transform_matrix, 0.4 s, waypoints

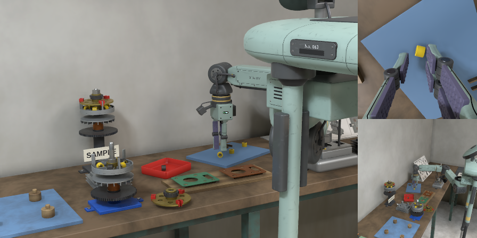R 752 -159 854, 0 0 -100, 96 -29 0, 26. Base. Camera -822 1003 1377, 83 -52 -21, -54 -84 -3
matrix: 0.286 0.958 0.000 0.752 0.958 -0.286 0.004 -0.159 0.004 -0.001 -1.000 0.854; gripper: 0.026
base: 0.000 0.000 0.000

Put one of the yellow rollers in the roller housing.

matrix: 0.475 0.880 0.001 0.756 0.880 -0.475 0.004 -0.160 0.004 -0.002 -1.000 0.845
